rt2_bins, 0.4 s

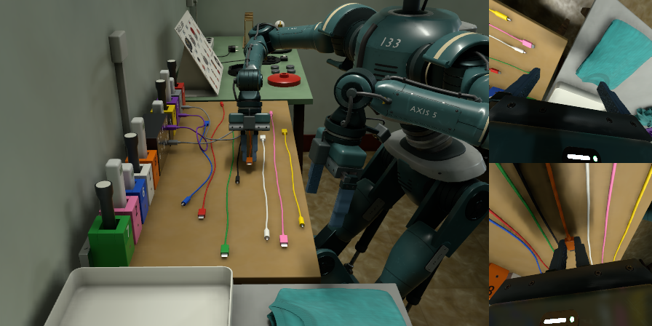R 368 -183 37, 14 32 -94, -92 38 -1, 16. L 428 328 180, 21 -3 -98, 14 99 0, 110. Base. Camera 835 1015 638, -32 -84 -43, -93 36 -2

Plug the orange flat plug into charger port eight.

0 131 125 176 128 128 83 255 128 128 128 128 128 128 0 128 128 128
